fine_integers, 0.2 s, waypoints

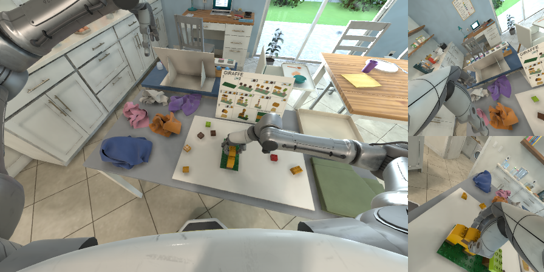R 476 -168 109, 0 0 -100, 26 97 0, 30, tips 15 28 134, 26 73 135, 7 73 135, -11 47 60. L 689 140 514, 0 0 -100, -100 0 0, 104, tips 9 10 133, 25 -112 135, 6 -113 135, -11 -113 131. Base. Camera 130 -5 723, 59 -4 -81, -6 -100 0
47602,-16783,10852,-4063,-31133,-20,2964,1484,2757,13354,2565,7334,13519,707,7348,13474,-1111,4689,6023,68867,14023,51449,22211,-22202,-52,10370,876,996,13307,2488,-11245,13485,649,-11258,13531,-1132,-11326,13128,0,0,0

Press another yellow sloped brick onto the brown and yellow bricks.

47608,-16685,11360,-4071,-31135,-26,3226,1433,2500,13350,2564,7635,13520,707,7649,13475,-1109,4628,6013,68808,13996,51508,22215,-22205,-34,10370,876,996,13307,2488,-11245,13485,649,-11258,13531,-1132,-11326,13128,-3,8,0
